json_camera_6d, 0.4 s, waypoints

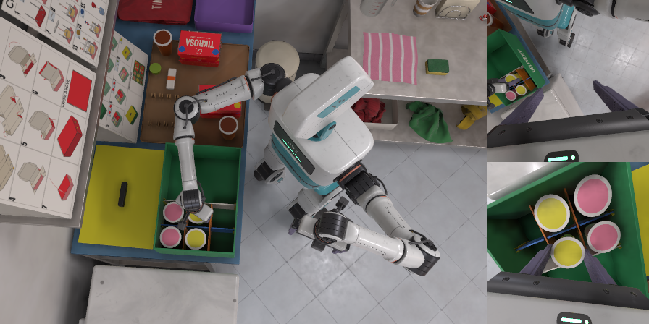R -173 195 1716, -2 28 96, -83 -53 14, 78. L 208 230 1338, -3 29 96, 92 38 -9, 128. Base. Camera 1836, 3 -29 -96
{"right": {"position": [-0.173, 0.195, 1.716], "rotation": [-0.552, 0.796, -0.247, -0.833, -0.535, 0.140], "gripper": 0.078}, "left": {"position": [0.208, 0.230, 1.338], "rotation": [0.393, -0.877, 0.276, 0.919, 0.384, -0.089], "gripper": 0.128}, "base": [0.000, 0.000, 0.000]}

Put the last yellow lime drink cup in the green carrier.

{"right": {"position": [-0.173, 0.200, 1.733], "rotation": [-0.552, 0.796, -0.249, -0.834, -0.534, 0.139], "gripper": 0.093}, "left": {"position": [0.208, 0.230, 1.338], "rotation": [0.393, -0.877, 0.277, 0.919, 0.384, -0.089], "gripper": 0.128}, "base": [0.000, 0.000, 0.000]}
